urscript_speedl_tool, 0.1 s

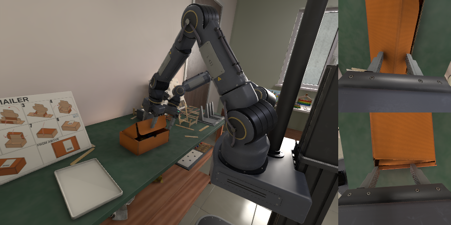R 3 376 917, -32 88 -36, -75 0 66, 74. L -78 321 806, -21 96 18, 73 28 -63, 53. Base. Camera 461, 3 30 95, 100 -9 0

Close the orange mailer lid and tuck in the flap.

speedl(in_tool([0.000, 0.000, 0.000, 0.00, 0.00, 0.00]), a=5) # right
rq_move(84) # right
speedl(in_tool([-0.005, 0.046, 0.049, 0.49, 0.01, 0.00]), a=5) # left
rq_move(134) # left
set_base([0.000, 0.000, 0.00])
